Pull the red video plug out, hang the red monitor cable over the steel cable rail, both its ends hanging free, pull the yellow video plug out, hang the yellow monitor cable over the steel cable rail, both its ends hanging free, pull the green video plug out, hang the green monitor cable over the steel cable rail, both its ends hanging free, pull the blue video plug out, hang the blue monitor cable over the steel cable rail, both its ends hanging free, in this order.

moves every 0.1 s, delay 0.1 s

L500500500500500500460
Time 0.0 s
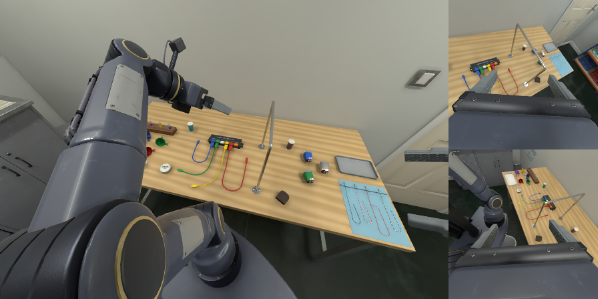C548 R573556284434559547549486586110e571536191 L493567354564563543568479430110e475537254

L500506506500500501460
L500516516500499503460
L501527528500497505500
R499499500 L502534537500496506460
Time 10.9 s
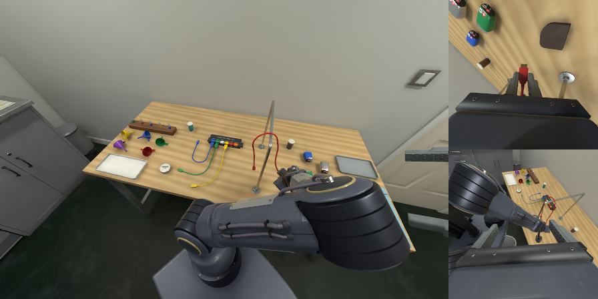C548 R573556284434559547549486586110e571536191 L567660352513580558426547452019e539554270

hold
hold
hold
hold
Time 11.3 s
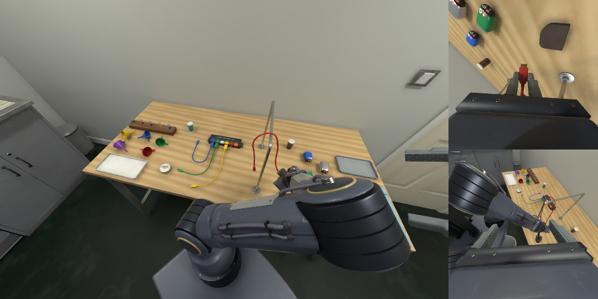C548 R573556284434559547549486586110e571536191 L567660352513580558426547452019e539554270

hold
hold
hold
hold
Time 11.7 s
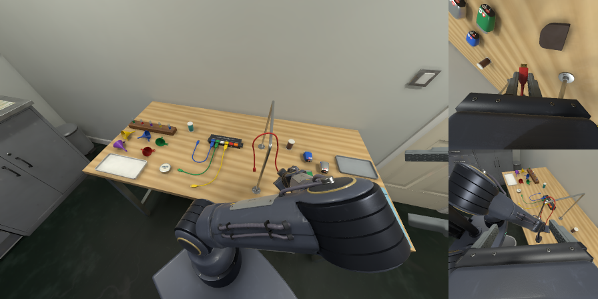C548 R573556284434559547549486586110e571536191 L567660352513580558426547452019e539554270

hold
hold
hold
hold
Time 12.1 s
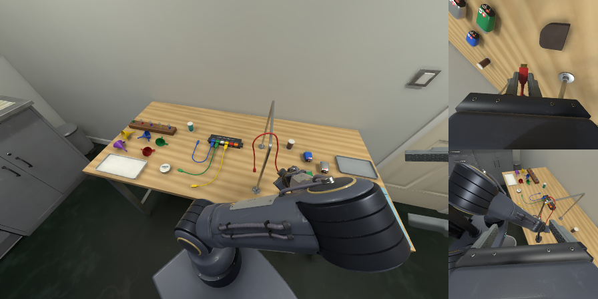C548 R573556284434559547549486586110e571536191 L567660352513580558426547452019e539554270

hold
L499499500500500500539
hold
hold
hold
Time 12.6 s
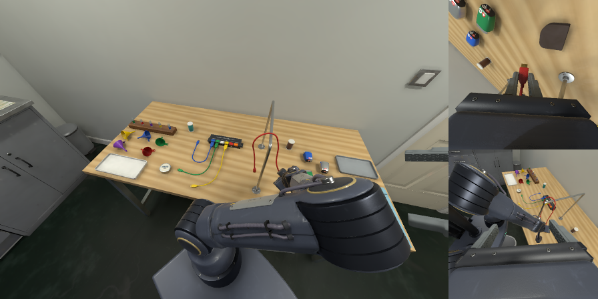C548 R573556284434559547549486586110e571536191 L567660352513580558426547452041e539554270

hold
hold
hold
hold
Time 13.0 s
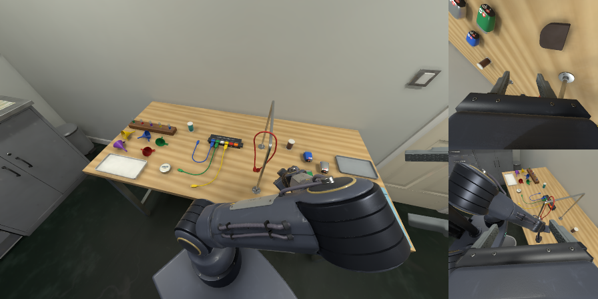C548 R573556284434559547549486586110e571536191 L567660352513580558426547452058e539554270

hold
L502489500500500499500
L506477499500499498500
L507466500499497496500
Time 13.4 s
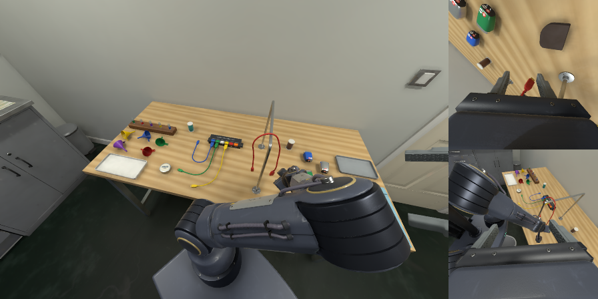C548 R573556284434559547549486586110e571536191 L568657352513580558427548452058e536551269

L507460501497496495500e470476506
L505452504496495492500e463473511
L503448506495493490500e460475510
L501445507494491489500e458478510
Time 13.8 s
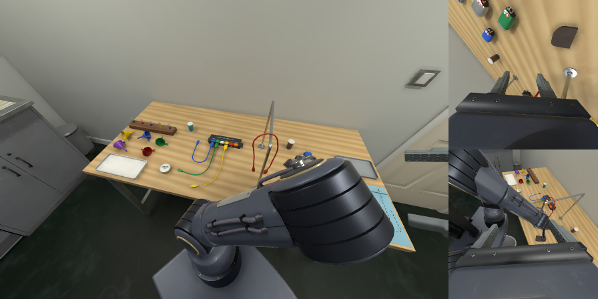C548 R573557284434558547549486586110e571536191 L571639352517581556435552445058e521541272

L500445508494491488500e460482510
L499445509494490487500e462485510
L497446510493490488500
L494447512493489488500
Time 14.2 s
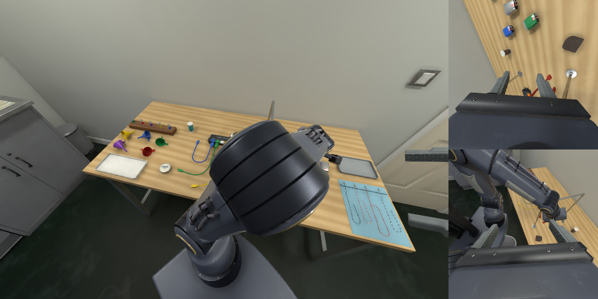C548 R573556284434558547549486586110e571536191 L571613356525583550455556430058e504534276

L490448516493488488500
L484451521494488488500
L478457526496487490500
L471466531498487492500
